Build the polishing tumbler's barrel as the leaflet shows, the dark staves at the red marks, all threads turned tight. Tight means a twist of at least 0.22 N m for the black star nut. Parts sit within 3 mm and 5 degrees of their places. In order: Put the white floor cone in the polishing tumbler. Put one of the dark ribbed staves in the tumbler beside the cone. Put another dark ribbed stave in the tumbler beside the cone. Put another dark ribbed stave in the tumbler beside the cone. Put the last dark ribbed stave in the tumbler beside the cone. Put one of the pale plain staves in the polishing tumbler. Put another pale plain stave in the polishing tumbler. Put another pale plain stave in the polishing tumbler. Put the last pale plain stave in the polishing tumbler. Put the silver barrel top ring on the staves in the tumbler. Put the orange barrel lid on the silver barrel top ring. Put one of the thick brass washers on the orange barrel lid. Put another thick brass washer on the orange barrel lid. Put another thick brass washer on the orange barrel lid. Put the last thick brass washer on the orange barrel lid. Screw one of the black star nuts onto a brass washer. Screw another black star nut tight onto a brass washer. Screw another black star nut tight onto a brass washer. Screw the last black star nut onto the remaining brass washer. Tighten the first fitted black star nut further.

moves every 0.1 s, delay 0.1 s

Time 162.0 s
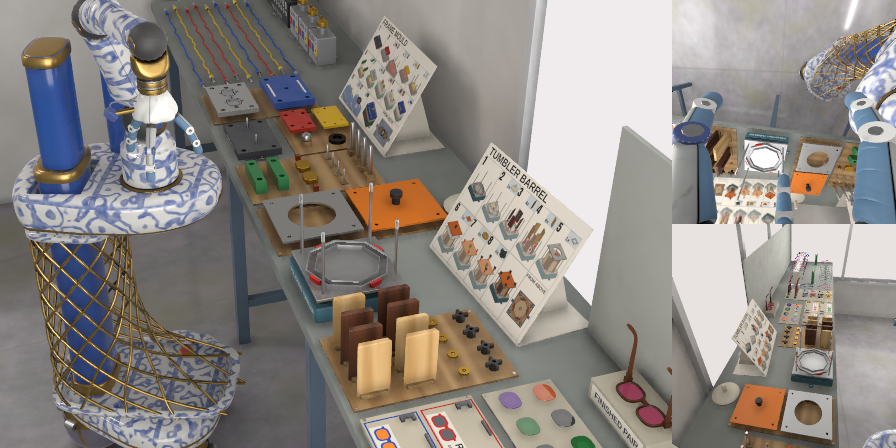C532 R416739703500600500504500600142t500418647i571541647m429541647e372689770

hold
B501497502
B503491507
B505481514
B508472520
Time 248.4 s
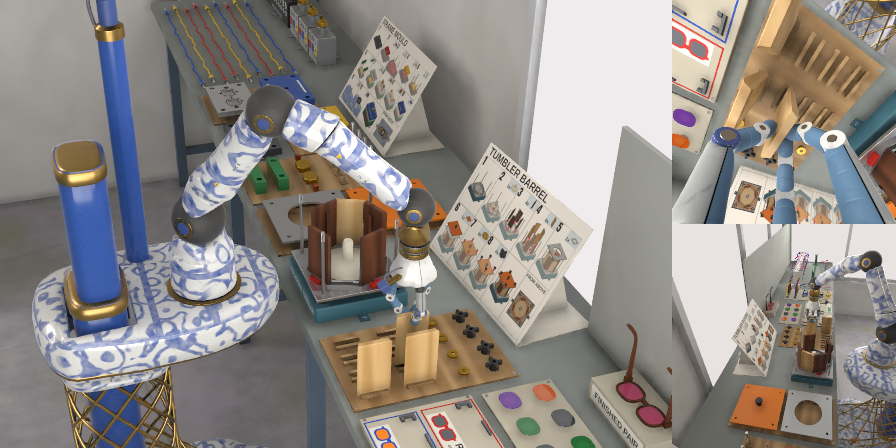C532 R545800656501600500469500595007t500483647i507506644m494506644e477696667

R499477501501530501500
R499477502501539501500
R497477504500543500500t500516492i496490495m504488495
R496476506500544500500
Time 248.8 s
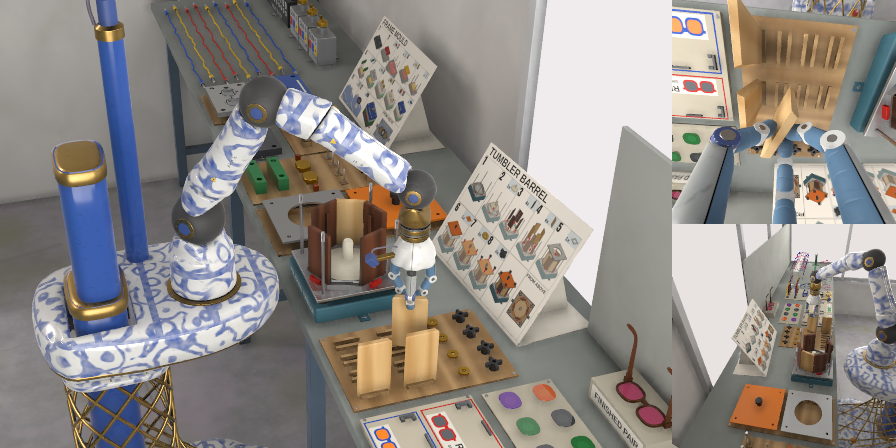C532 R545790656500600500518500598007t500483647i507505644m494506644e474693671

R494474509500545500500
R491473512500544501500i497489496m504488495
R485470520500543501500
R479468529500540500500
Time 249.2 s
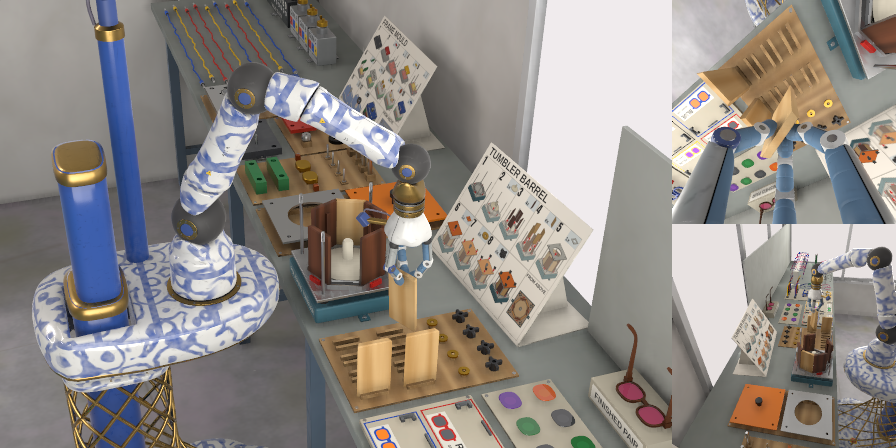C532 R541779661500600500576500565007t500483647i507505644m494505644e468689678

R474470537501530500500i498489496m503488495
R470474541501519501500
R468476543500513501500
R467476545500510501500
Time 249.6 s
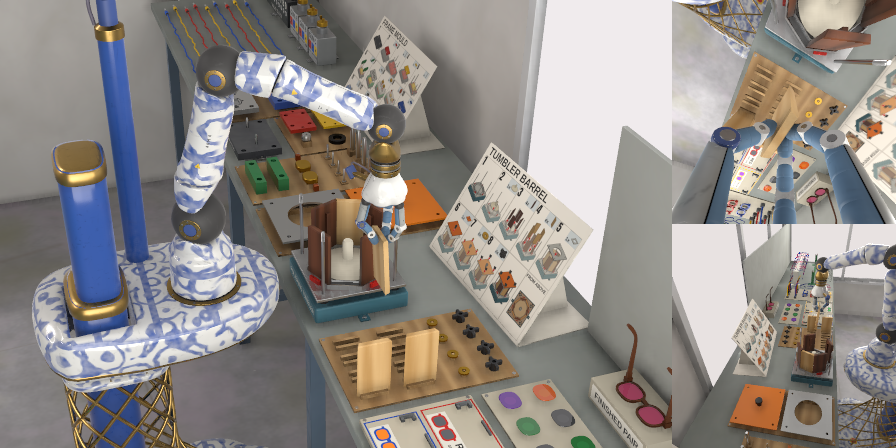C532 R529766677501600500596499529007t500483647i507505644m494505644e452683685

R468477545501508501500
R468477546501508501500
R468477545501508501500
R467477546500508501500e469501509
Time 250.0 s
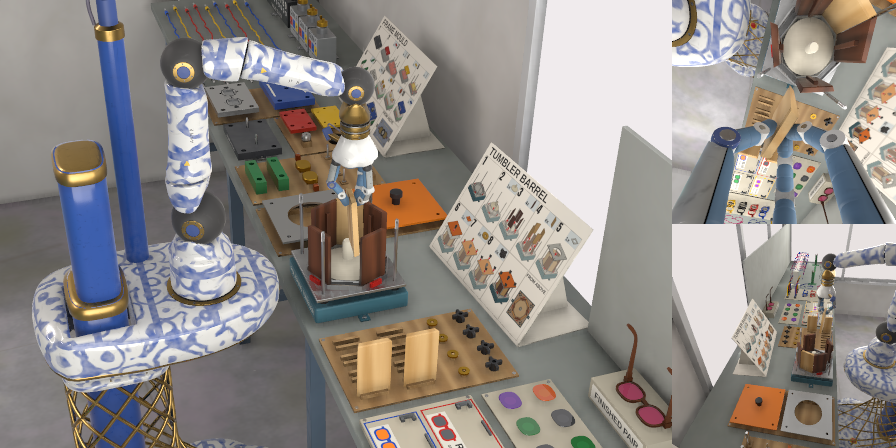C532 R514756697501600500599499515007t500483647i507505644m494505644e435682689

R467477546500508501500t500517491m502488496
R469478545501509501500
R471485541501508501500
R475494535501506501500
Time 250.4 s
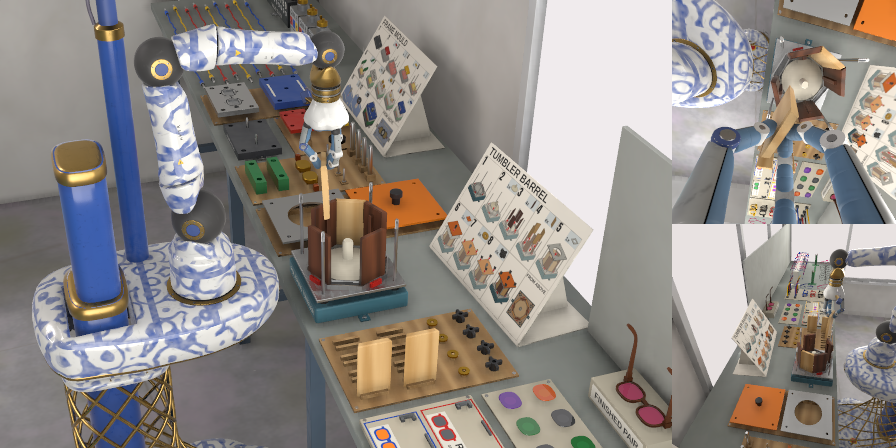C532 R499746716501600500600499501007t500483647i507505644m493505645e422683692

R482509526501504500500
R489523515500502500500
R495522507501501501500
R499515502
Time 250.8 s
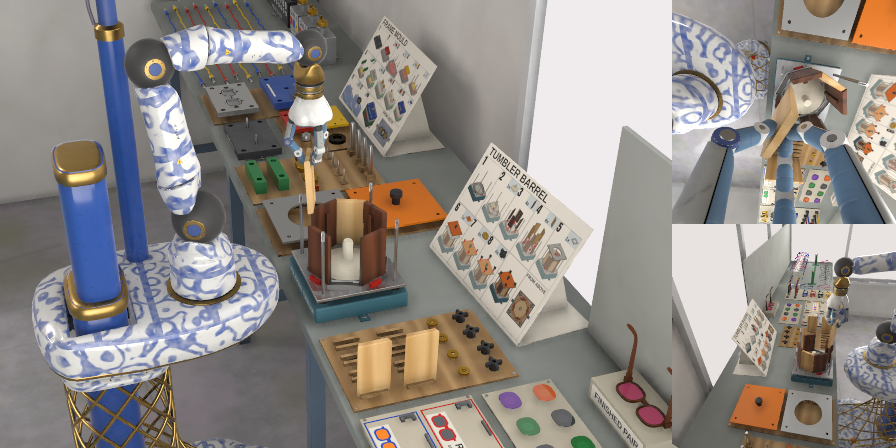C532 R491752725500600499600500496007t500483647i507505644m493505645e417684692

R501507500
R500503500
hold
hold
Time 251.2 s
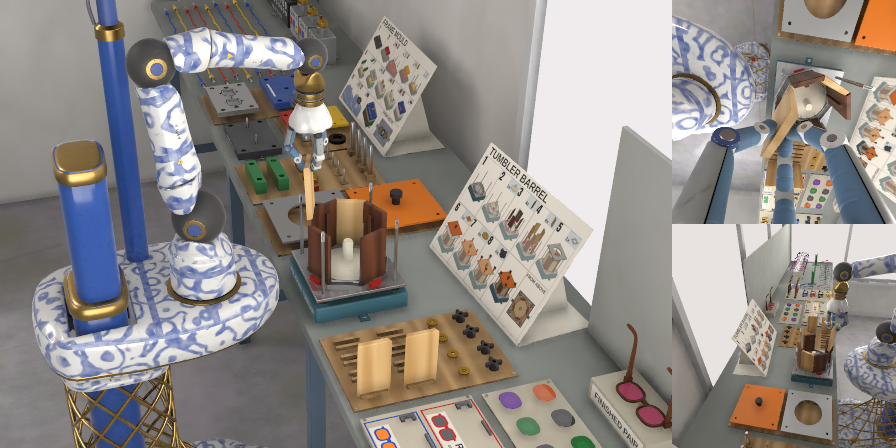C532 R491755726500600500600500495007t500483647i507505644m493505645e418683692

R501499500
hold
hold
hold
R501503499500501502500
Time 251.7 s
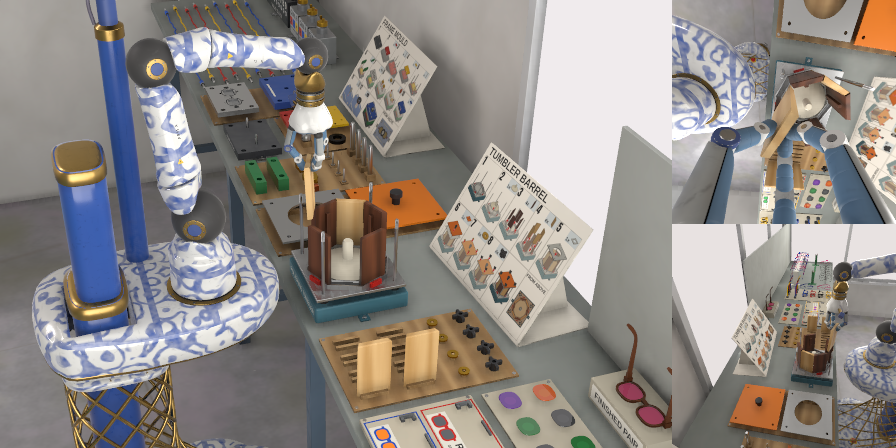C532 R491755726500600500600500496007t500483647i507505644m493505645e418683692

R502506499500501504500
R502509499500501503500
R501513500
R500520500500500501500
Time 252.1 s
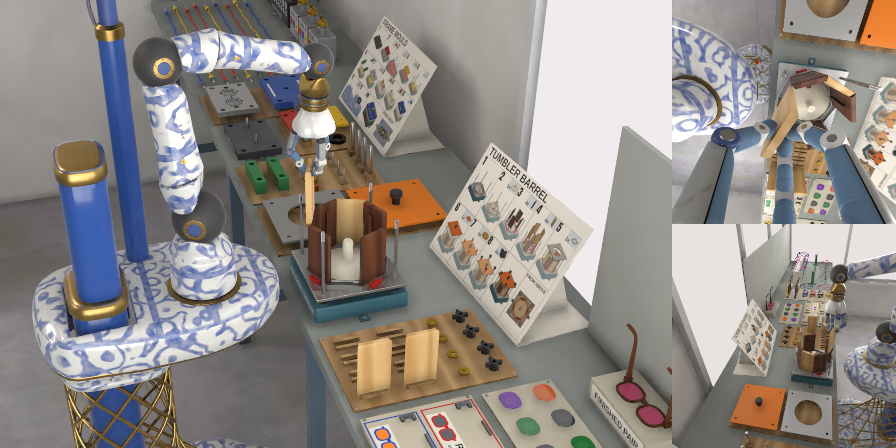C532 R492758725496600500600504494007t500483647i507505644m493505645e421683692

R500526500
R500532500
R500536500
R501536500
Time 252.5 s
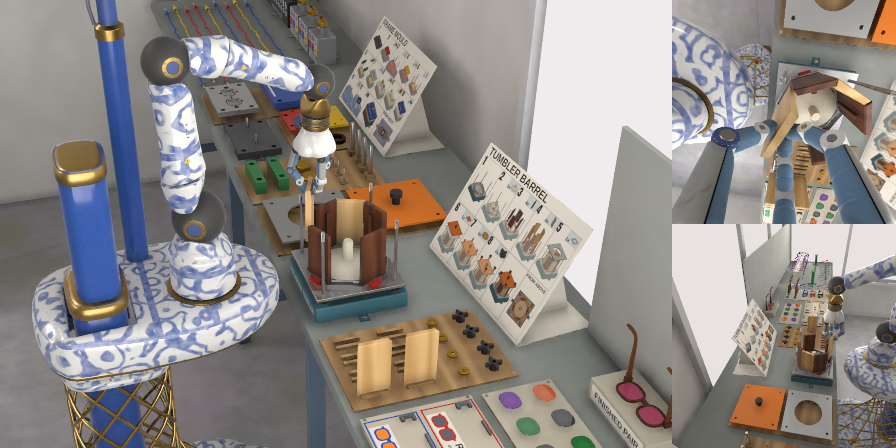C532 R492773726495600500600505494007t500483647i507505644m493505645e427682692

R502532500
R502526500
R502520499
R502514499
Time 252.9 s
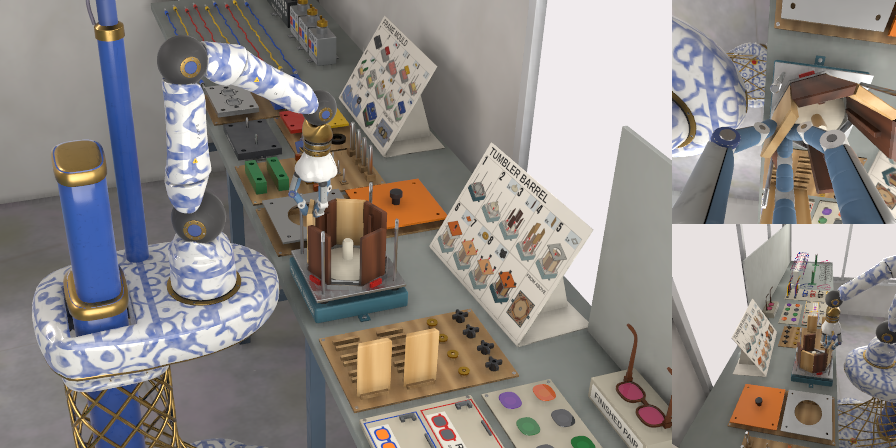C532 R493785726495600500600505494007t500483647i507505644m493505645e433682692

R501510500
R500508501
R500507500
R500504499
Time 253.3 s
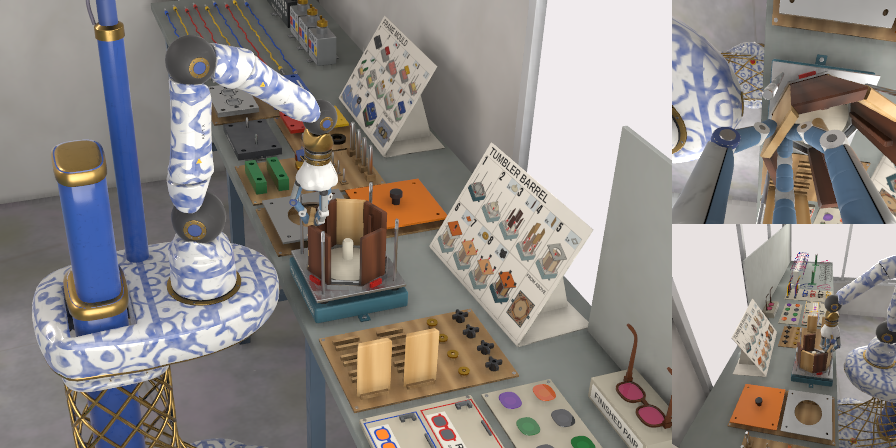C532 R493789726495600500600505494007t500483647i507505644m493505645e437682693

R500502499
R500500500
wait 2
Rt500509496i499496499m502495498
Rt500500501i499500500m501500500
Rt500499500i501500500m499500500
R500501500t500499500i502500500m498501500
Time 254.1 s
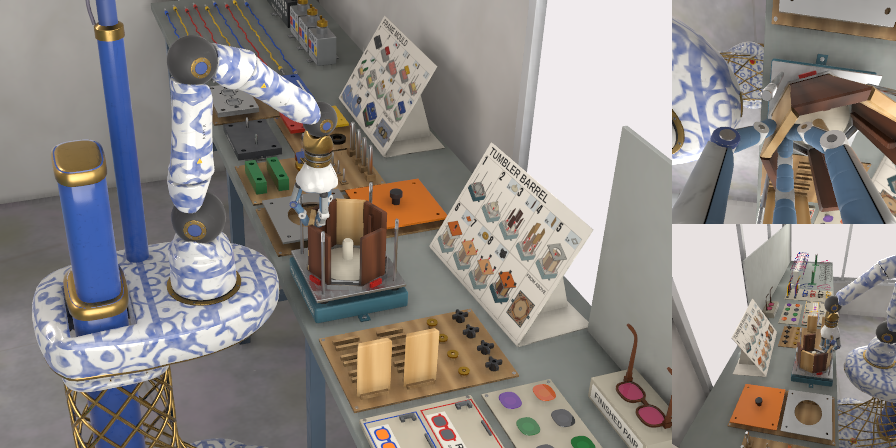C532 R493790725495600500600505494009t500481648i507506645m493506645e438682693

Rt500499499i503501500m497501500
R500500500t500498499i503501500m497501500
Rt500495499i509504501m491504501
Rm491504501
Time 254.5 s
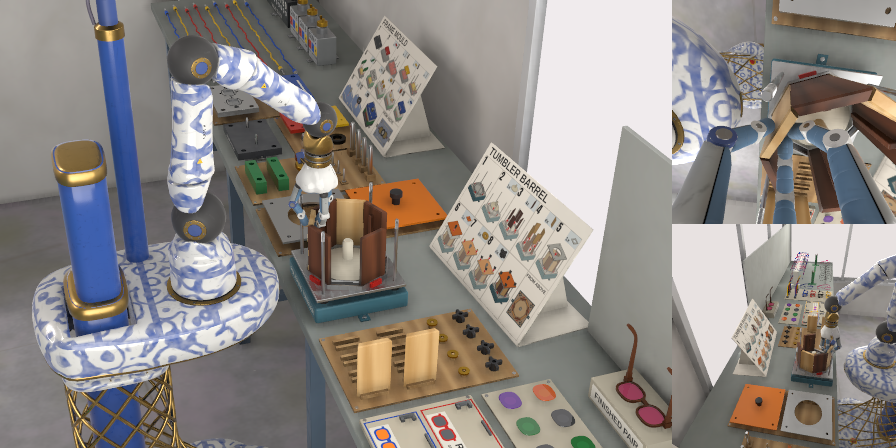C532 R493790725495600500600505494014t500479647i510507645m490507645e438682693

Rt500499500i507503502
Rt500502500i504502501m496502501
Ri502501501
Rm498500501
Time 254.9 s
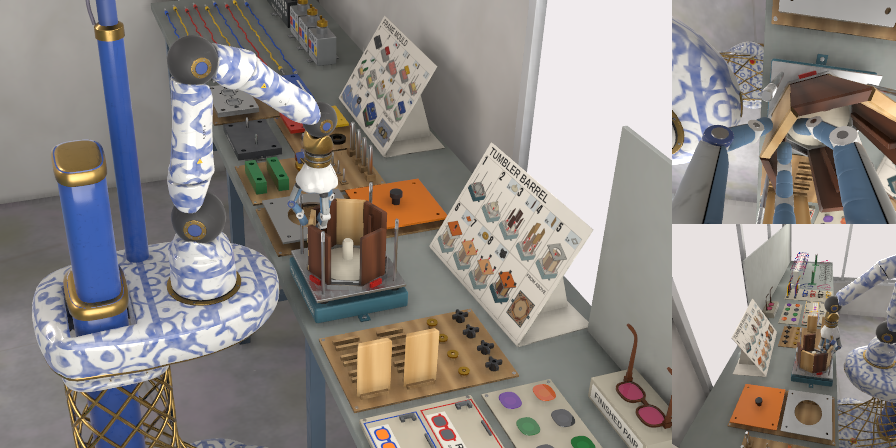C532 R493790725495600500600505494027t500478647i518511646m482511646e438682693

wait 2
R500494500t500497500i503502500m497502500
R500487500
R500476499
R502466497500498500500
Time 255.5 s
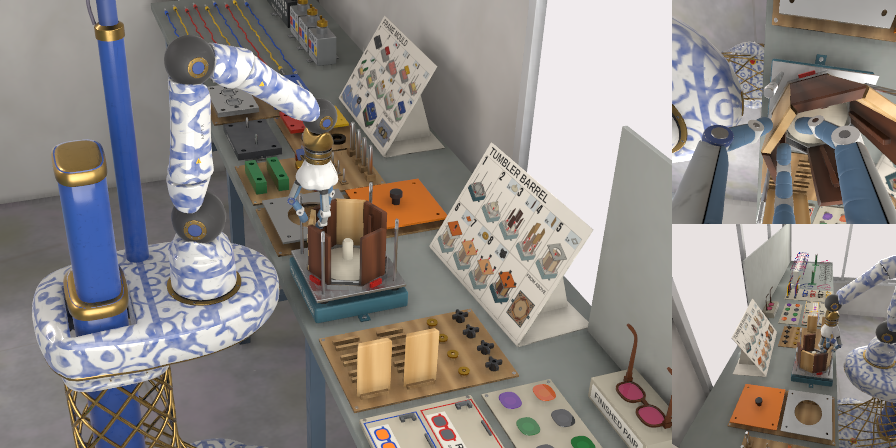C532 R493788725495600500600505494032t500476647i520512646m479512647e436682692

R507463488500492500500
R514466478500485500500
R522480466500477500500
R528495456501471499500
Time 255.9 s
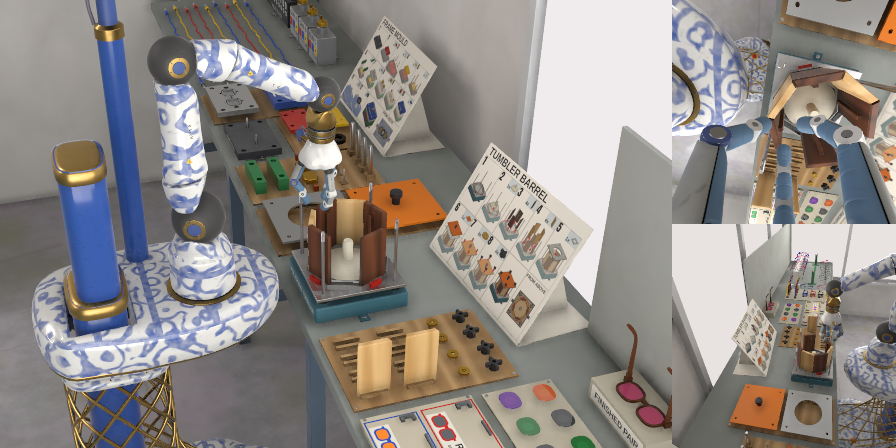C532 R498771719496600500599504511034t500475647i522513647m478513647e429682691

R531505452501468499500
R532510450500467499500
R531513451500467499500
R531513451500467499500
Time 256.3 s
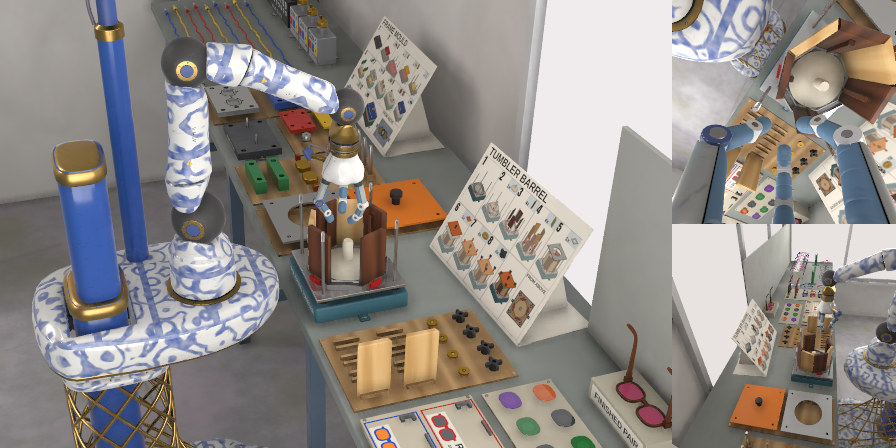C532 R510773701496600501586503551034t500475647i522513647m478513647e437682690

R532513449500467498500
R532513449500467498500
R532513450499466498500
R532513450499467498500
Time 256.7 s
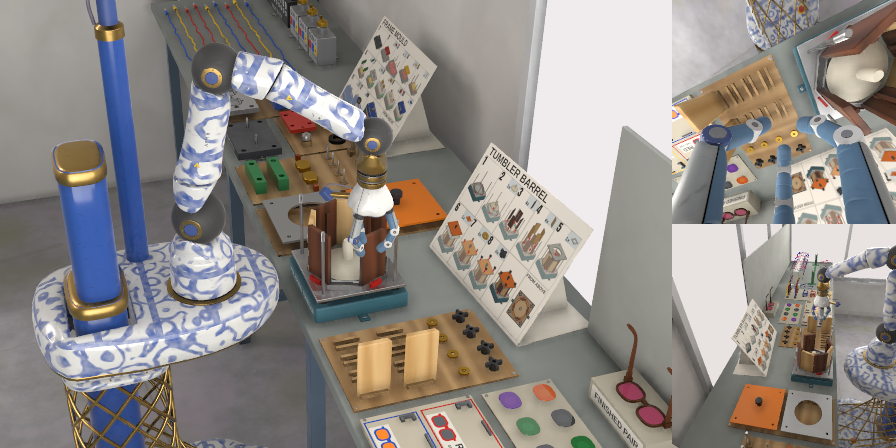C532 R525778680497600501551500586034t500475647i522513647m478513647e452683686

R532513450499467499500e534513476
R531513451499467499500
R529513453500468498500
R527514457500471498500
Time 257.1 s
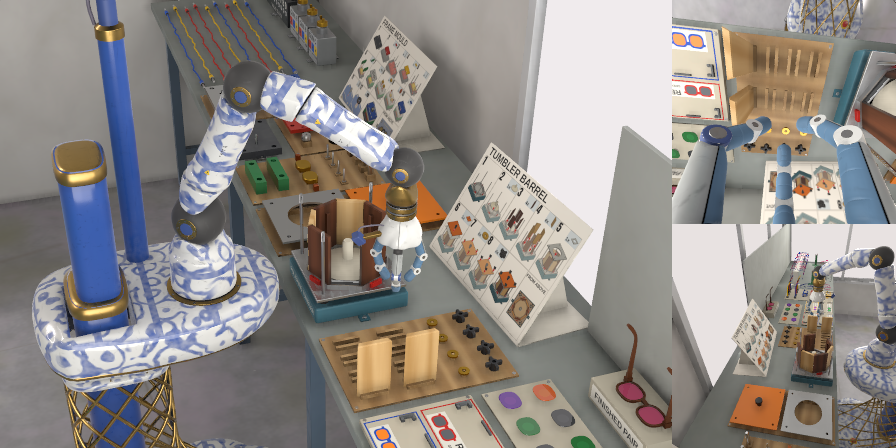C532 R539783658498600500502500600034t500475647i522513647m478513647e468689676

R521519467499478498500
R514525478499486499500
R507522489499493499500
R502515497
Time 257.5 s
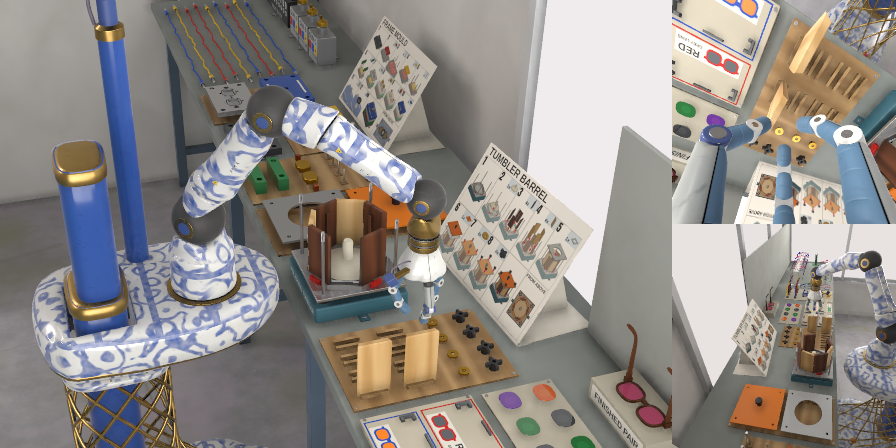C532 R549793643499600500468499595034t500475647i522513647m478513647e479697666

R500508500
R500503500
hold
R500500500
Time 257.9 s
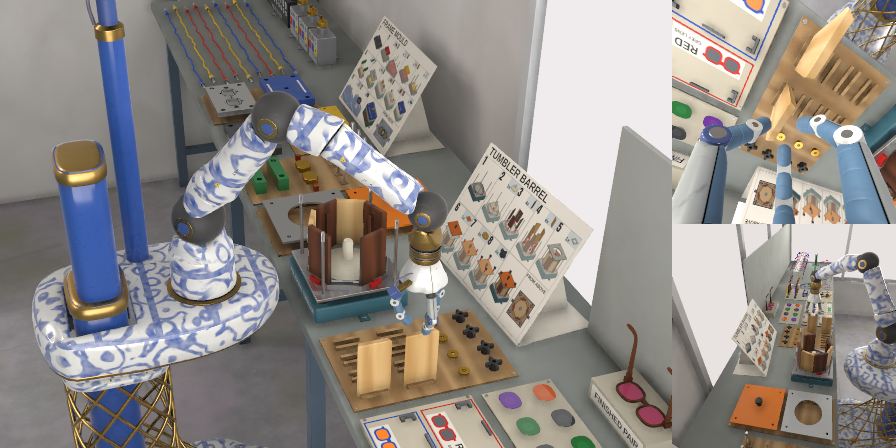C532 R550796643500600500467500594034t500475647i522513647m478513647e480698666

hold
hold
R500503500501499500500
R500508500
R500513500
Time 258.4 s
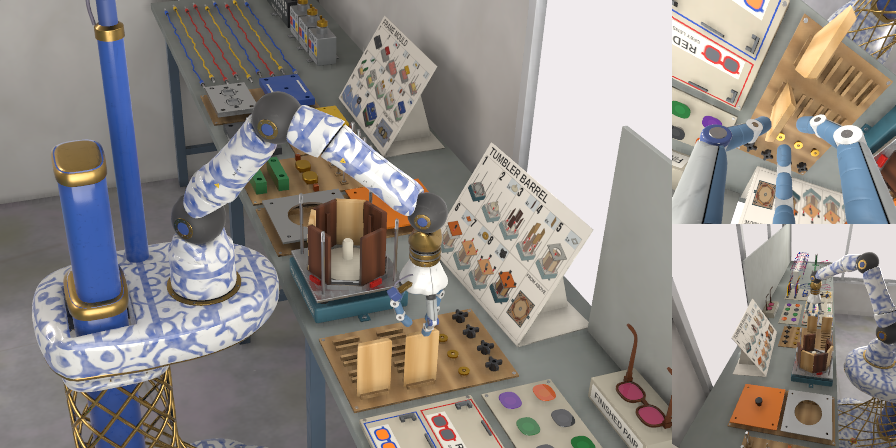C532 R550798643500600501466499594034t500475647i522513647m478513647e481698665

R500516500500499500500
R500513500
R500509500
R500504500
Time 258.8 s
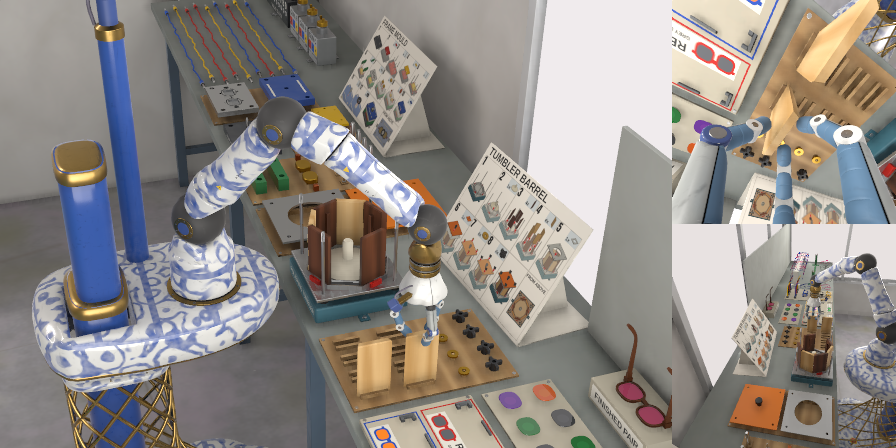C532 R550803643500600501465499594034t500475647i522513647m478513647e483700664

hold
hold
R500500500t500505500i496497500m504497500
hold
Rt500505500i496497500m504497500
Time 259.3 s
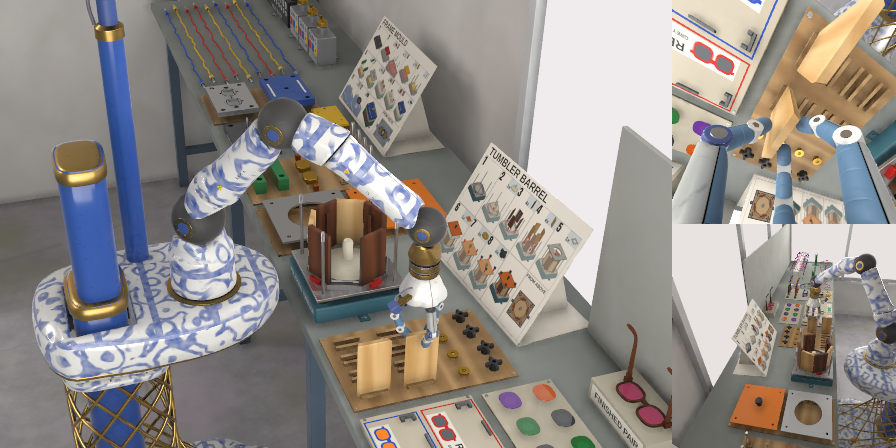C532 R550804643500600501465499594030t500477647i520512647m480512647e483700664

R500500500t500505500i496498500m505497500
Rt500505500i496498500m505498500
Rt500505500i496498500m505498500
Rt500500499i495497500m505497500
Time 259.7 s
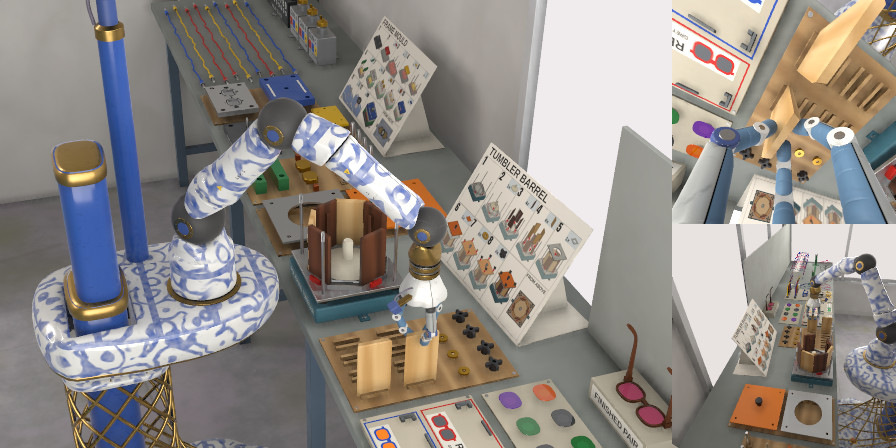C532 R550804643500600501465499594019t500483647i516509647m485509647e483700664

Rt500499500i495497500m500499500
Ri495496499
Ri497498499
Rt500506497i494496496m508495496
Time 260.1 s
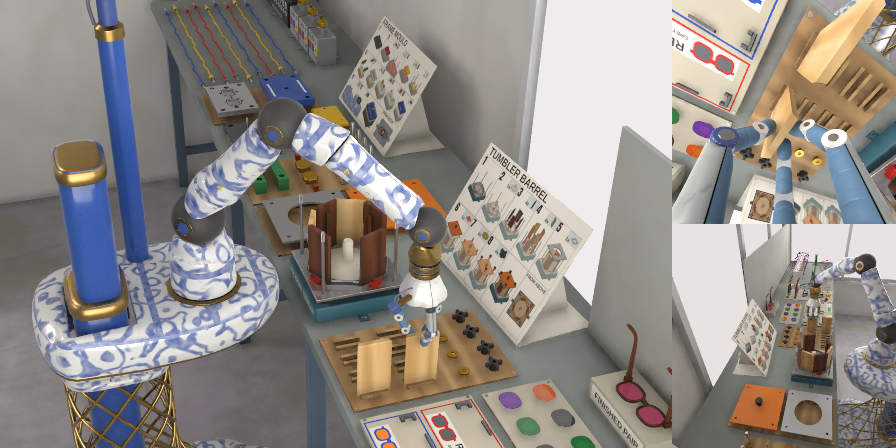C532 R550804643500600501465499594016t500481647i511507647m486508647e483700664

Rt500512494i489493493m515492492
Rt500515493i486490491m518490490
Ri489490492m511491493
Rt500514493i491490493m507491495
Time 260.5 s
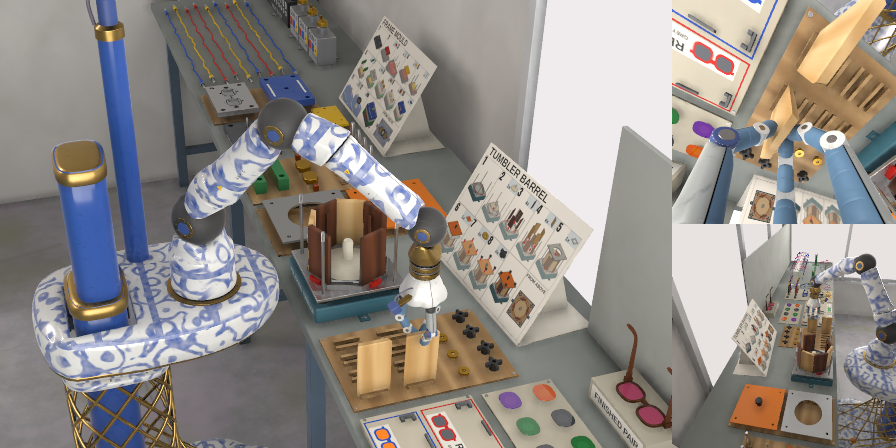C532 R550804643500600501465500594007t500483646i507506645m494506644e483700664

Rt500513494
Ri492490494m506490495
hold
hold
R500494500i493489494m506490495
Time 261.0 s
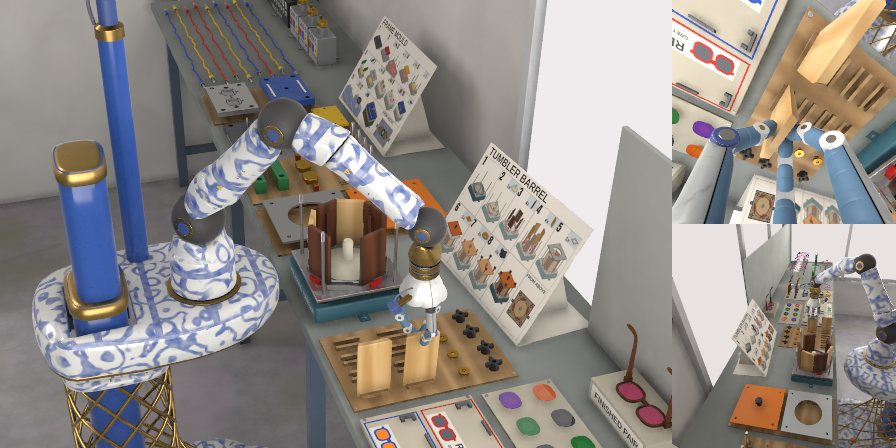C532 R550804643500600501465500594007t500483646i507506645m494506644e483700664

R500486500
R499475501
R499465504500499500500t500514493i494489494m505490495
R498454510500496500500
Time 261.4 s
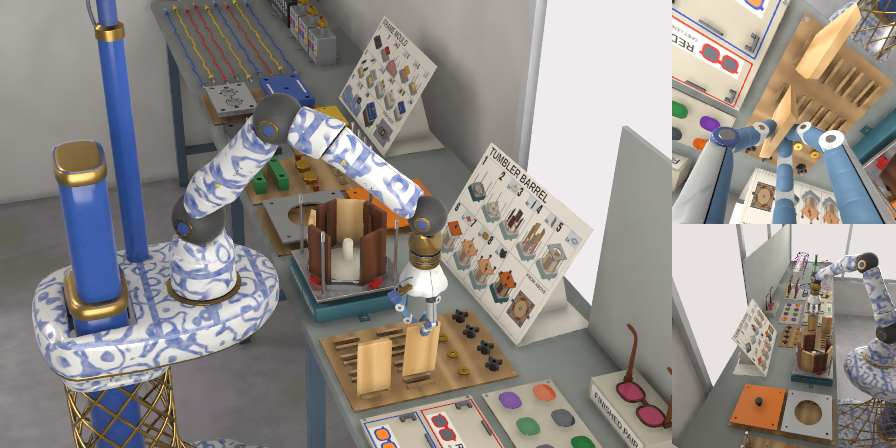C532 R549796643500600500465500594007t500482647i507505645m494505644e480698665

R497449518500492501500m504490495
R495451529500488501500
R493456537501485500500i495489495m503490496
R491463545501481500500
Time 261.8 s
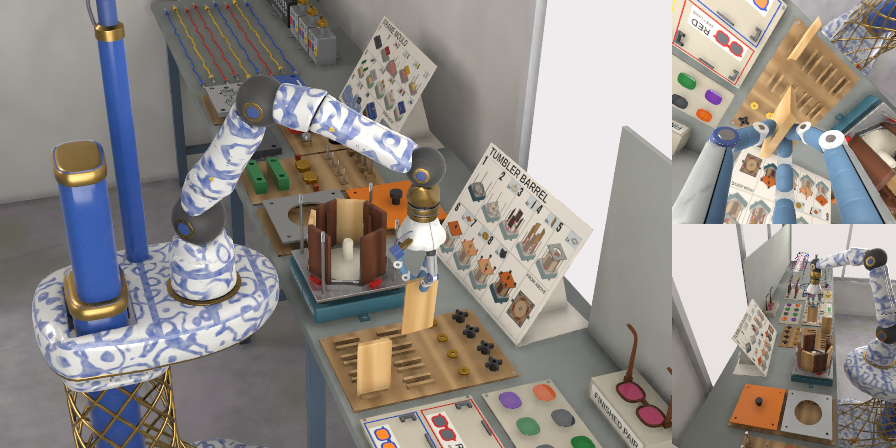C532 R548775653500600500452500588007t500482647i507505645m494505644e472692671

R490469549500479500500t500516492i496489495m502490496
R490472551500479501500
R490473552500478501500
R491474552500478500500m501489497
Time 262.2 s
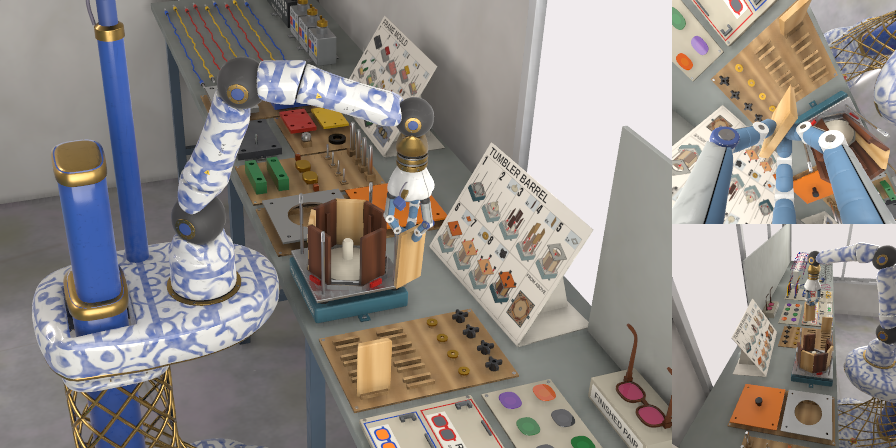C532 R542761675500600500427500569007t500482647i507505645m494505644e463687679

R490473552501479500500
R490473551501479501500
R490474552500478501500
R490475552500478500500
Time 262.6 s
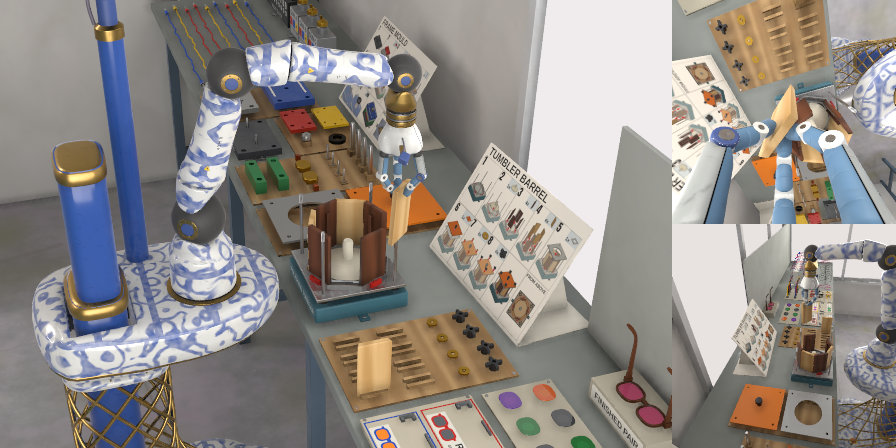C532 R537749697500600500409500541007t500482647i507505645m493504645e457685685

R490478550501479500500
R492491544501482500500
R494505537500485500500
R496520525500490501500
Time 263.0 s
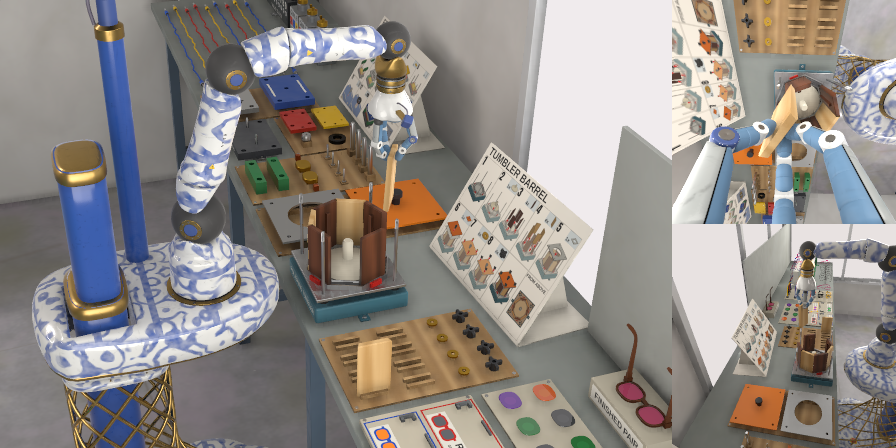C532 R533743718501600499401501512007t500482647i507505645m493504645e456684689

R497529514501494501500
R499525506
R499516501
R500508499
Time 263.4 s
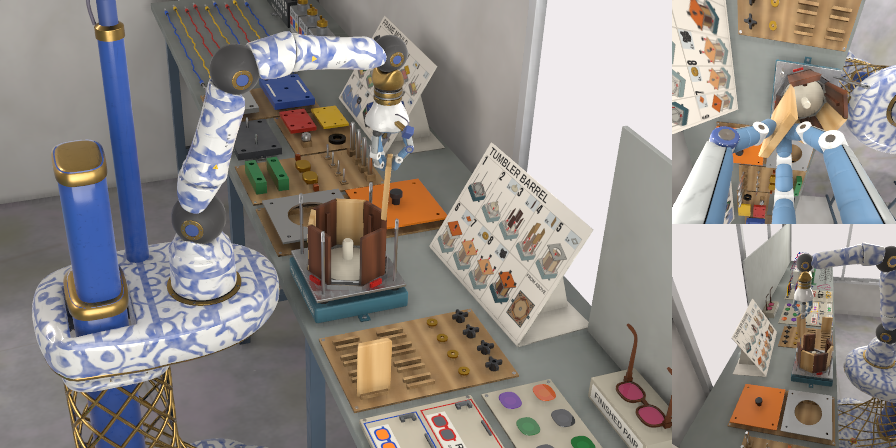C532 R531753724500600500400500504007t500482647i507505645m493504645e458685690

hold
R500500500
hold
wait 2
R499502500501499497500
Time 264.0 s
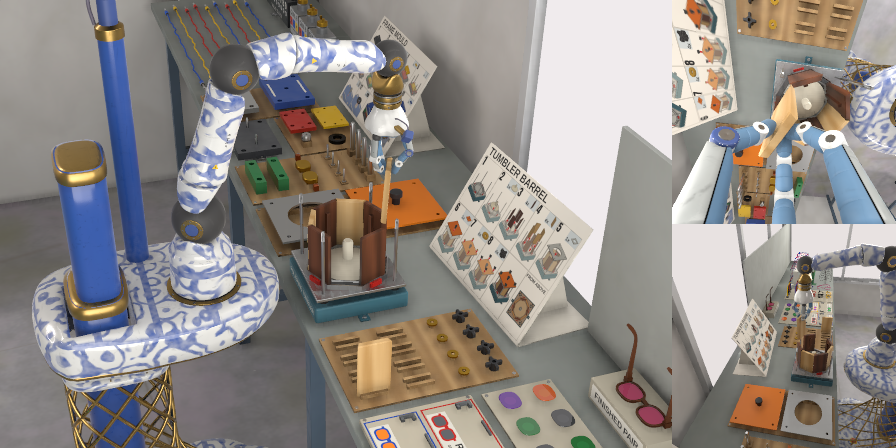C532 R531755724500600500400500504007t500482647i507505645m493504645e458685690

R498505500502499495500
R498509499502499496500
R499513499501499498500
R500519500
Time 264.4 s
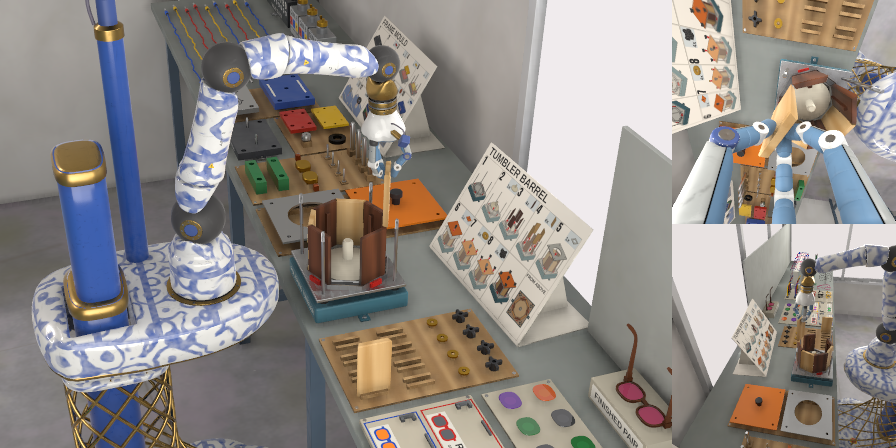C532 R531758724505600503400505503007t500482647i507505645m493504645e455684690

R500524500
R500532500
R500537500
R499536500
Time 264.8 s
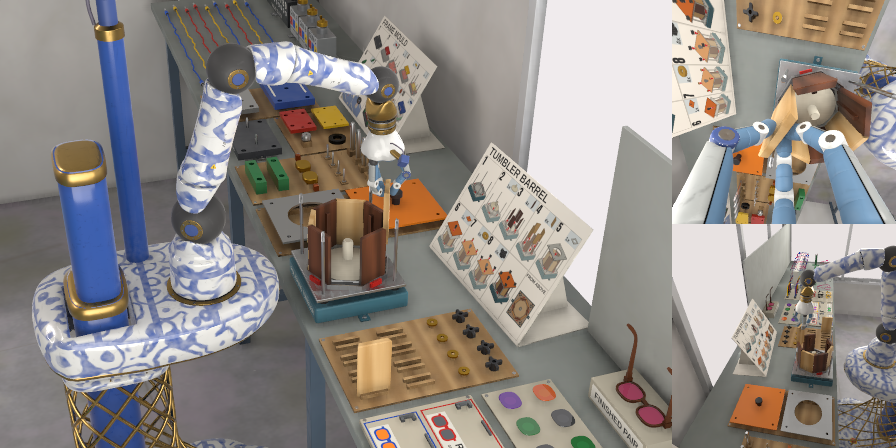C532 R531773724505600503400505503007t500482647i507505645m493504645e458685690

R498533500
R498527500
R497521500
R498514500
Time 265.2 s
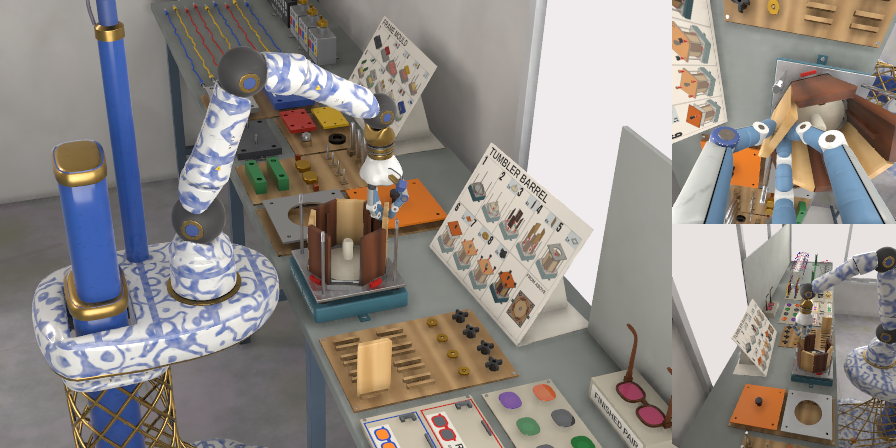C532 R530785724505600503400505503007t500482647i507505645m493504645e462686689

R499510500
R500508500
R500507500
R500505500
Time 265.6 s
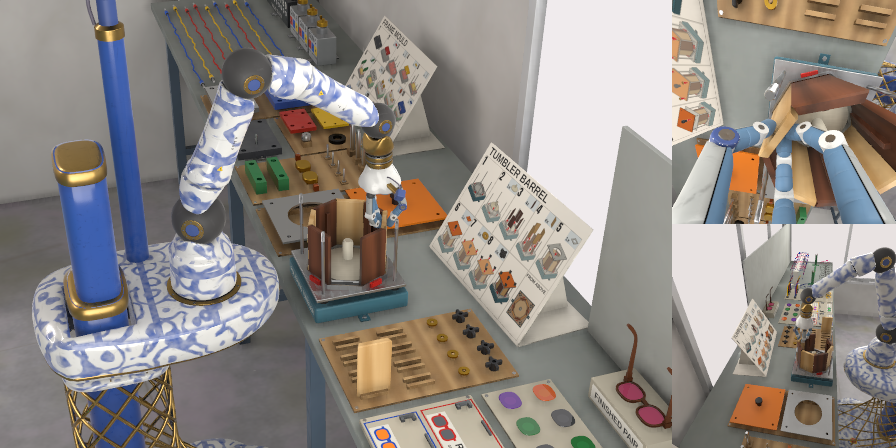C532 R530789724505600503400505503007t500482647i507505645m493504645e464687689

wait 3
R500500500
hold
hold
Rt500509496i498495498m501496498
Rt500499500i499500500m501500500
Ri501500500m499500500
Rt500499500i502501500m498500500
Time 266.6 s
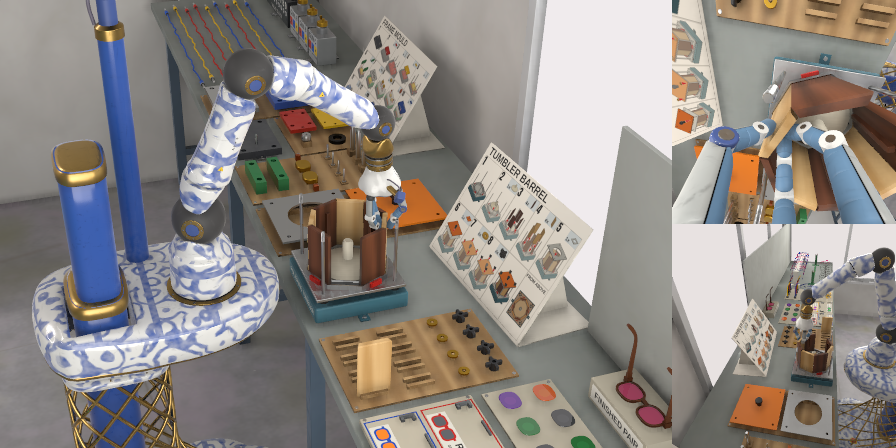C532 R530790724505600503400505503009t500480647i507505645m493505645e464687689

Rt500499500i503501500m497501500
Rt500498500i503501500m497501500
Rt500495499i509504501m490505501
Ri509504501
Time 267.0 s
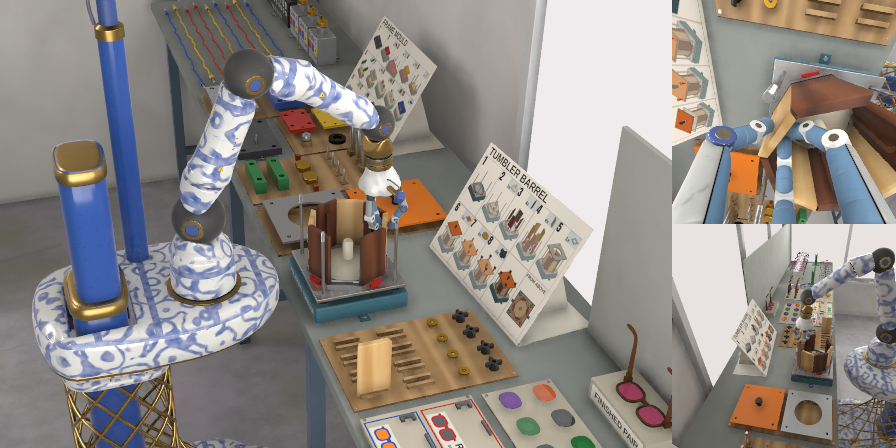C532 R530790724505600503400505503014t500478647i510506645m490506645e464687689

Rt500499499m493504501
Rt500502500i504502501m496502501
Rt500503500
hold
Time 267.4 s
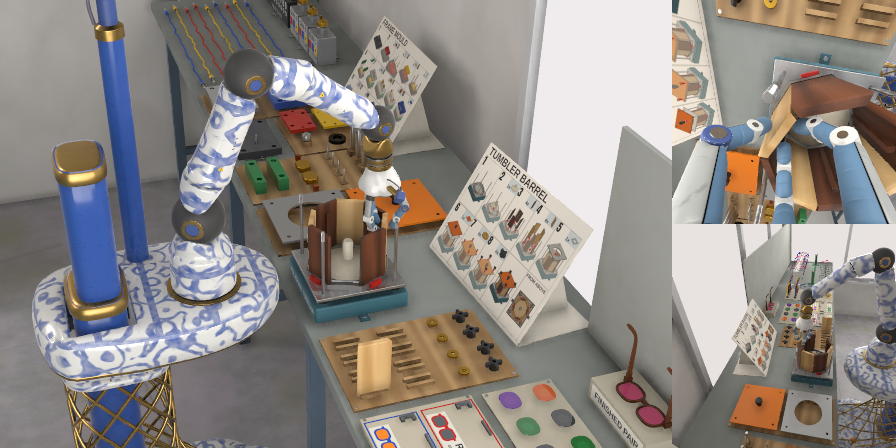C532 R530790724505600503400505503027t500476646i518510646m482511646e465687689

hold
R500494500t500497500i503502500m497502500
R500487500
R499476498500501500500
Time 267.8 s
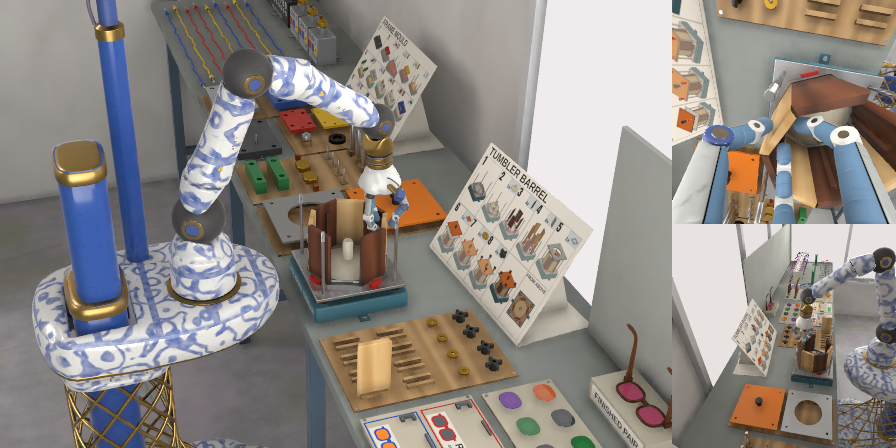C532 R530788724505600503400505503030t500476646i520511646m480511646e464687689

R499468494500502500500
R499469484500506500500
R499475471500511501500
R497489458501516502500
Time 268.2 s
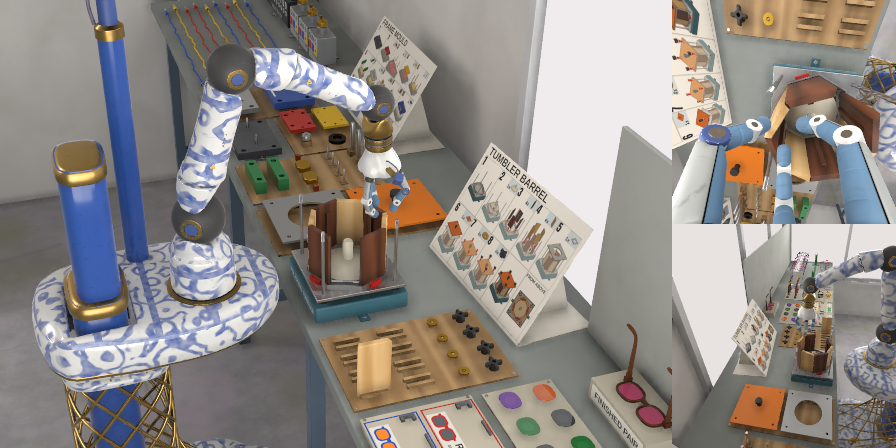C532 R530776719506600502401505510034t500475646i521512646m479513646e457684689

R496503448501520502500
R496509443500522502500
R496510442500522502500
R496510441499523501500
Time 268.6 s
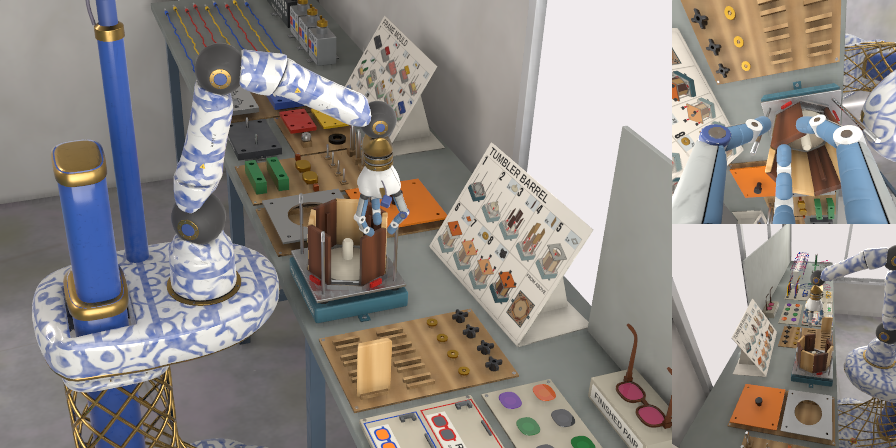C532 R529777696504600503408502539034t500475646i521512646m479513646e452683687

R496510441499523501500
R496510443499522501500
R496510442499522502500
R496510442499522502500
